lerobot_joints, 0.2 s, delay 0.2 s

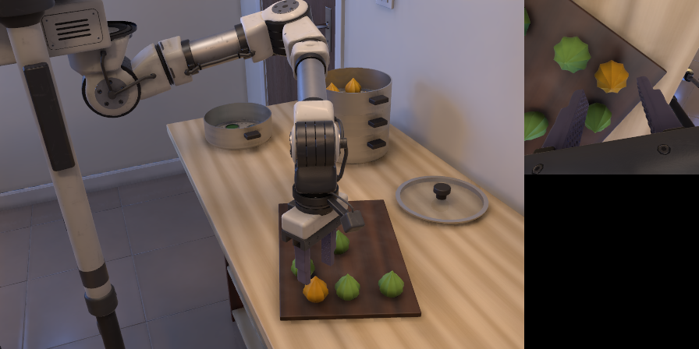R joints 10 103 100 110 81 76 -50, 445 -423 78, 0 0 -100, -93 -37 0, 52. Torso joints 668. Base. Camera 94 -1034 644, 35 80 -48, 90 -43 -6
{"j1.pos": 10.3, "j2.pos": 102.9, "j3.pos": 100.3, "j4.pos": 110.1, "j5.pos": 81.0, "j6.pos": 75.9, "j7.pos": -49.7, "grip.pos": 47, "t1.pos": 668.0, "forward.pos": 0.0, "left.pos": 0.0, "turn_left.pos": 0.0}

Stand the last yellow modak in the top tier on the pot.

{"j1.pos": 10.7, "j2.pos": 100.7, "j3.pos": 103.4, "j4.pos": 110.4, "j5.pos": 84.2, "j6.pos": 73.6, "j7.pos": -50.5, "grip.pos": 47, "t1.pos": 668.0, "forward.pos": -0.2, "left.pos": -0.1, "turn_left.pos": 0.0}
